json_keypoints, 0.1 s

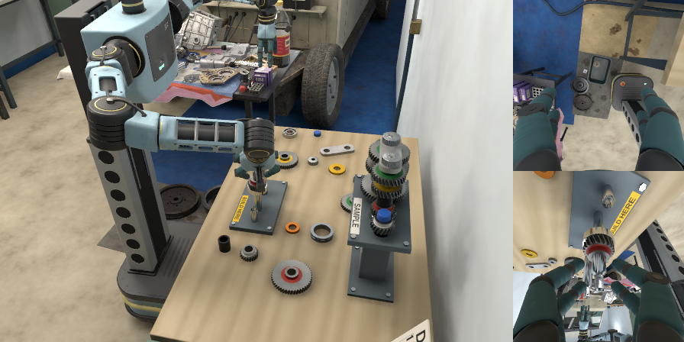R 448 -309 149, -17 58 -80, -96 -28 0, 36, tips 19 -26 131, 19 26 131, -19 26 131, -19 -26 131. L 364 375 165, 0 0 -100, 0 -100 0, 112, tips 19 66 131, 19 -66 131, -19 -66 131, -19 66 131. Base. Camera 652 -1207 828, -18 78 -60, 98 19 -5
{"right": {"points": [469.1, -378.6, 244.2, 475.3, -300.9, 148.7, 421.2, -316.9, 148.9], "thumb": [18.8, -26.3, 130.8], "index": [18.6, 26.3, 130.5], "middle": [-18.6, 26.2, 130.5], "ring": [-18.6, -26.0, 131.0]}, "left": {"points": [364.4, 374.9, 284.6, 364.5, 309.3, 164.5, 364.4, 441.0, 164.7], "thumb": [18.6, 66.1, 131.0], "index": [18.6, -66.1, 131.1], "middle": [-18.6, -66.1, 131.1], "ring": [-18.6, 66.1, 131.0]}, "base": [0.0, 0.0, 0.000]}

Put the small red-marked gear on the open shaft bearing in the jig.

{"right": {"points": [468.6, -379.1, 234.4, 471.4, -302.5, 138.8, 424.1, -316.5, 139.0], "thumb": [18.8, -22.3, 130.8], "index": [18.6, 22.3, 130.5], "middle": [-18.6, 22.2, 130.5], "ring": [-18.6, -21.1, 131.0]}, "left": {"points": [364.6, 374.9, 284.6, 364.7, 309.2, 164.5, 364.5, 440.9, 164.7]}}
